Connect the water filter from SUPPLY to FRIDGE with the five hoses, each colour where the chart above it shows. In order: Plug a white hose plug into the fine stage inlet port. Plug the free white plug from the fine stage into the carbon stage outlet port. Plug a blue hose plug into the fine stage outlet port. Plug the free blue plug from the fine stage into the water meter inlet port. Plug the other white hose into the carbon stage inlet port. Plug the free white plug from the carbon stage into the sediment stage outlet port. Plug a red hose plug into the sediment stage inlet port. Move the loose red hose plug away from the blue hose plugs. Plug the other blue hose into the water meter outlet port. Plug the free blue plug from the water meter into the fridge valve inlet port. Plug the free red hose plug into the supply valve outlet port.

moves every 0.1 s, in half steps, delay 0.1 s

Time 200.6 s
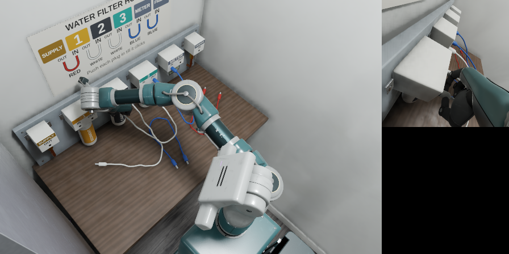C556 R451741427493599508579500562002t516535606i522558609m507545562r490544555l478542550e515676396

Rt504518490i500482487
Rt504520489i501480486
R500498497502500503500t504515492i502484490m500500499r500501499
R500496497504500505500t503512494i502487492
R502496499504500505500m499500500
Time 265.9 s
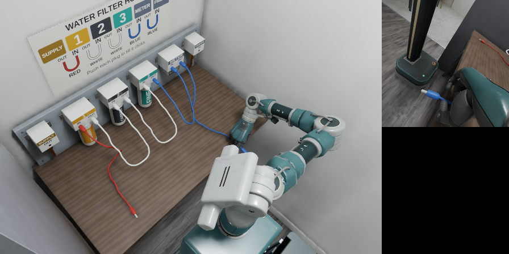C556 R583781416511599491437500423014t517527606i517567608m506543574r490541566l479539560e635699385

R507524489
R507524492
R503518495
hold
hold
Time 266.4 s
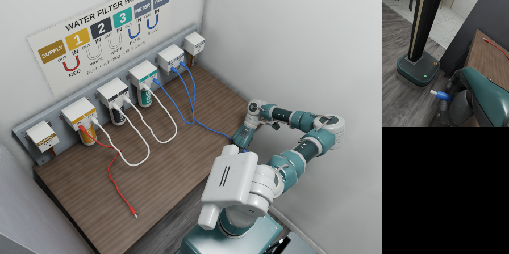C556 R586787413511599490437499423014t517527606i517567608m506543574r490541566l479539560e635697386

hold
R500498497t500505500i500495500
hold
hold
Ri500495500
Rt500501500i500495500
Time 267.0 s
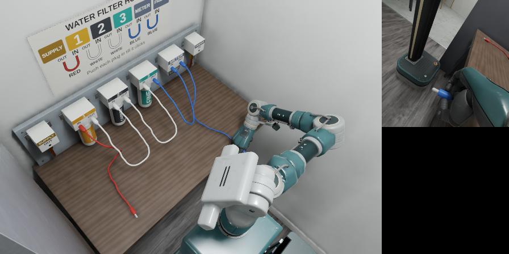C556 R586787413511599490437499423007t517531606i518563608m506543574r490541566l479539560e635697386

Rt500501500
Rt501502498i501497498
Rt501511494i502490493m500500498r500500498l500501498
Rt503519489i504483488m500500497r500500497l501500497
Rt503520489i504482488m500500497
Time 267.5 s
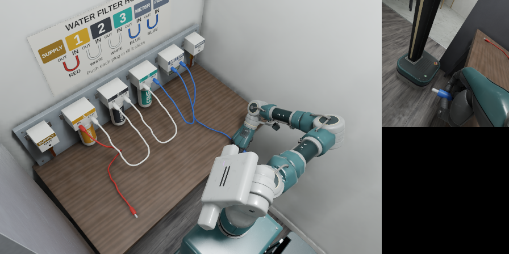C556 R586787413511599490437499423004t518532606i518559607m507543574r490541565l479539559e635697386

Rt503521489i504481489m500500497r500500497l501501497
Rm500500497r500500497l501501497
Rm500500497
Ri504481487m500500497r500500497l500500498
hold
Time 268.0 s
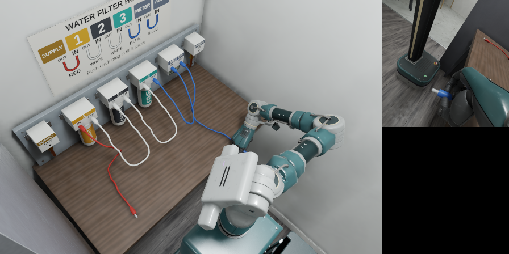C556 R586787413511599490437499423002t517534606i519558607m507543569r490541561l479540555e635697386

Rt503520487m500500497r500501497l500500498
hold
hold
R499476498502498499500t503522486i504479485m500501498r499501498l500501499
R498454501502496499500t503523485i505478484
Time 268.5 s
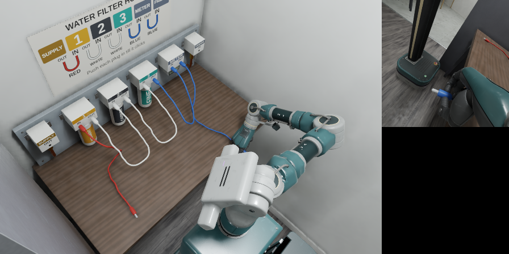C556 R586787413511599490437499423001t518534606i519558607m507543565r490541557l479540552e635697386

R496442508506490498500
R494448515509482495500m500501499r500501499l500501499
R491456527515466493500
R487464538519454492500
R486468547524446491500
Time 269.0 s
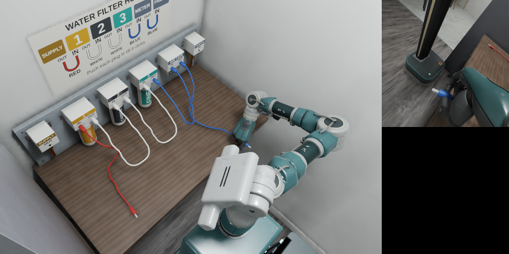C556 R585775418515599501451508413002t517535606i518558608m507545563r490543556l478542551e636696384

R485470548527444492500
R487472548527444492500
R489472547527444492500
R489472547527444492500
R489472547528444490500
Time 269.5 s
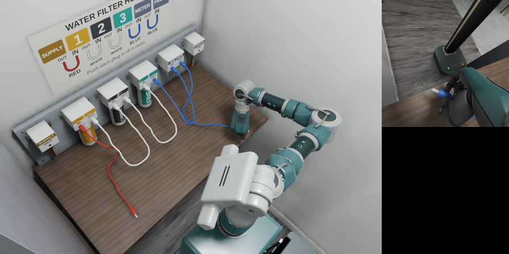C556 R582768432514594530498531405002t517535606i518558608m507545563r490543556l478542551e631695391

R489472547527444489500
R490472549527444492500
R490472549527446492500
R492474547527446492500
R489474550525444490500
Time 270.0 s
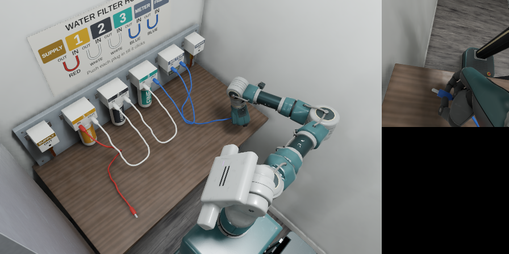C556 R579761446500584554543549424002t517535606i518558608m507545563r490543556l478542551e629695393

R488472553524444488500
R484472557521444488500
R479472557517444486500
R475472561515444483500
R470474565512446480500
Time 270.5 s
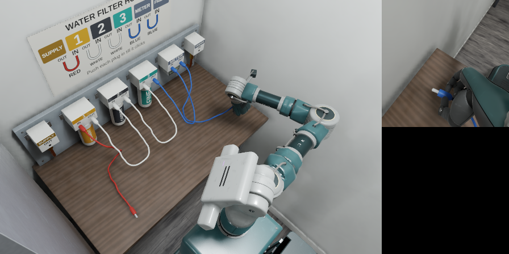C556 R574754461479575563577552463002t517535606i518558608m507545563r490543556l478542551e628694393

R462474568508446478500
R458472572504446476500
R455472575503446472500
R450472576502446470500
R447472578501446469500
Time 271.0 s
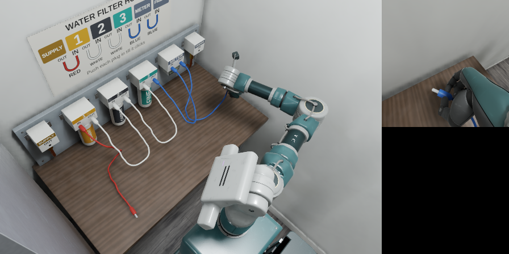C556 R564748479467578553593535506002t517535606i518558608m507545563r490543556l478542551e620694400

R447472578501446469500
R447472578501446469500
R447472575502448470500
R451472570502452473500
R456476561501458476500
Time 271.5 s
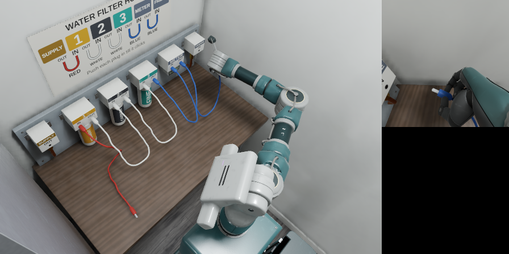C556 R551742498468587537587511549002t517535606i518558608m507545563r490543556l478542551e605693409

R466480547499466480500
R475484533502476486500
R487490516502486493500
Re487472503
hold
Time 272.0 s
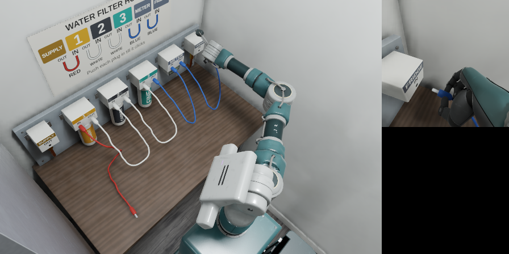C556 R544739508472591530574501567002t517535606i518558608m507545563r490543556l478542551e595692414

hold
hold
hold
hold
hold
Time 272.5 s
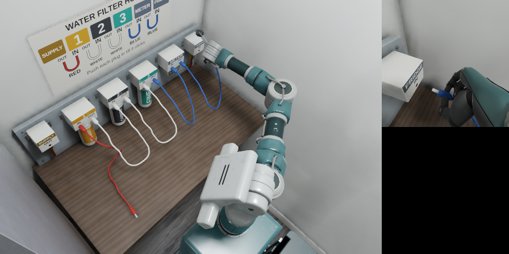C556 R544739508472591530574501567002t517535606i518558608m507545563r490543556l478542551e595688414

R502496496
hold
hold
R499498496
hold
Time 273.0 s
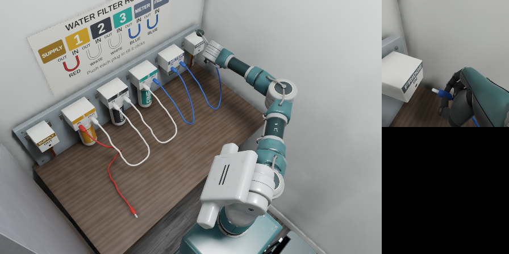C556 R544739508472591530574501567002t517535606i518558608m507545563r490543556l478542551e595688413

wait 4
R491496505496498495500
R483496514494494492500
R475496520493492491500
R478496520494494492500
R481494518496496495500
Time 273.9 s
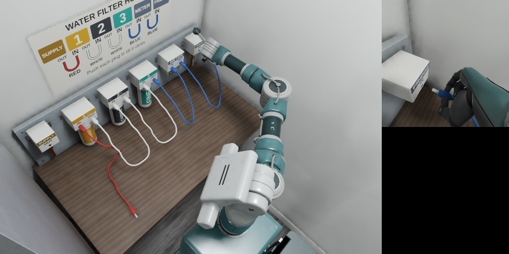C556 R542739510475593526572500569002t517535606i518558608m507545563r490543556l478542551e589688415

R484494512
R487496510499498498500
R488498507
hold
hold
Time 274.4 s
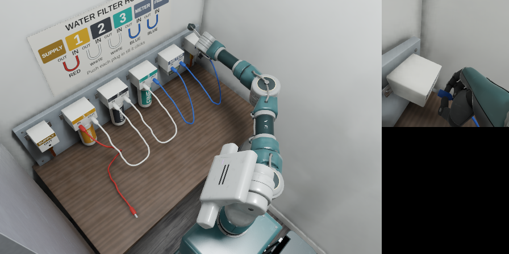C556 R537738514476595523570501571002t517535606i518558608m507545563r490543556l478542551e580688417

hold
hold
R496498501500504500500
R493498503500506500500
R488498504500510500500
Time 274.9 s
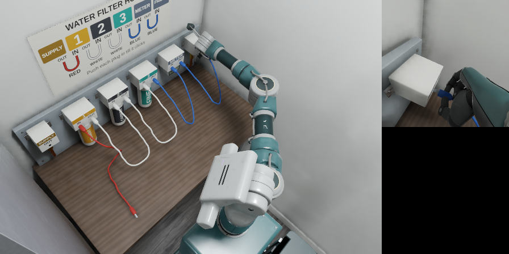C556 R537739515477594523571500571002t517535606i518558608m507545563r490543556l478542551e579688417

R487498506500514500500
R483498508500516500500
R485498507500516500500t505523485i505477482
R482498507501514502500
R481498508503512500500
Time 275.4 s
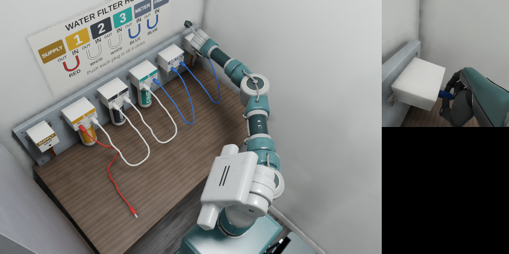C556 R535738516479595525578501562002t515535606i518558608m507545563r490543556l478542551e571688418

R481498508
R481498508500502500500
R485498504
hold
hold
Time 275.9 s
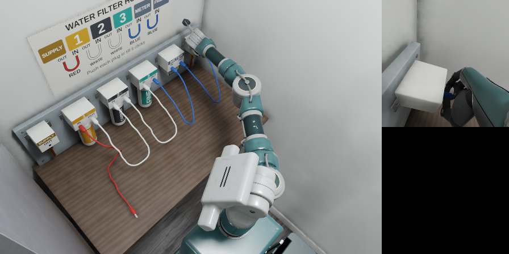C556 R534739517481595527582500557002t513535606i519558608m507545563r490543556l478542551e565689418

R492498499
R499498496
R502498493
R504498492
R504498492
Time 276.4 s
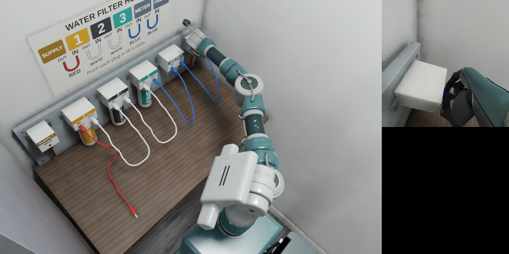C556 R534739517481594527582500558002t513535606i519558608m507545563r490543556l478542551e567688418

R504498492
hold
hold
R500498497t504518489i503482488
Rt501507497i501493497
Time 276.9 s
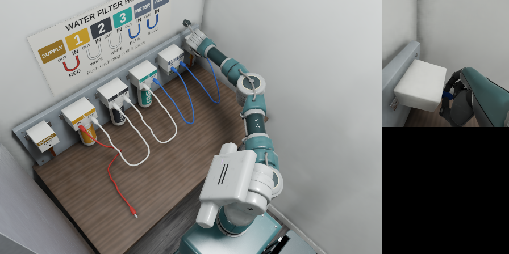C556 R535739517480594527581500558002t515535606i519558608m507545563r490543556l478542551e569688418

Rt500499500i500501500
R505498493t500498500
R515496483i500502500
R525488470t500497500i500502500
R533474455500498500500t500494501i499506499m500499502r500499501l500499501
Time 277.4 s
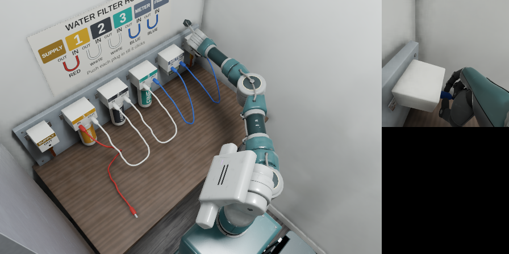C556 R536738516481594527582500558005t515533606i519560608m507545563r490543556l478542551e571688418

R529464443497492500500t501493500i498507499m500499505r500499502
R511464424495476497500t502496500m500498507r500500505l501498505
R488470405491460495500m500499507r500499504l501499504
R474478393489450493500m500500506r500499507l501498504
R465486392488446494500l500499505
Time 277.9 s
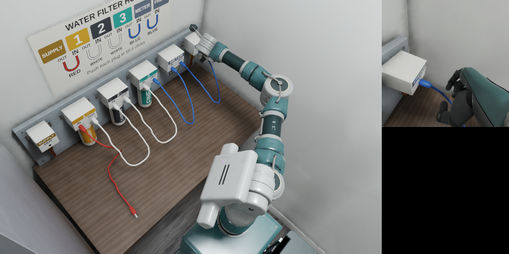C556 R540732501479595521573500569014t516526606i517567607m507543570r490542560l479540555e592685414

R456498394488446494500t501500500m500500503r500499505
R450510396488446494500r500500502
R446516397491446495500r500500501
R444520398491446495500e524504488
R444520398489446496500e517502492
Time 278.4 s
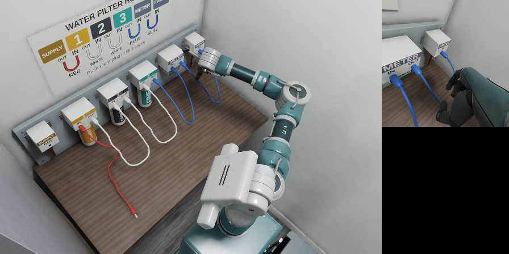C556 R530732475479598503535504594014t517526606i517567607m507543574r490540566l478539559e605686409

R444520398489446496500e509500495
R444520398490448497500
R444520398492448496500
R444522398492448499500
R444520398492448499500
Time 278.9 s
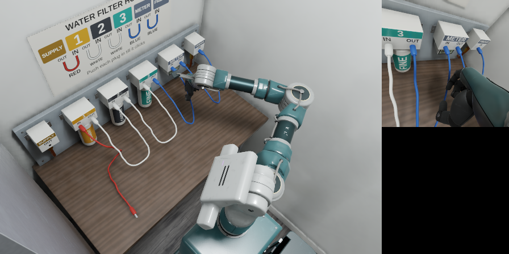C556 R516738449485598487491511599014t517526606i517567607m507543574r490540566l478539559e606686409

R446522400493450501500
R444520398493450501500e482496509
R444522398491450502500e473494511
R444520398493450503500
R444522398493450503500
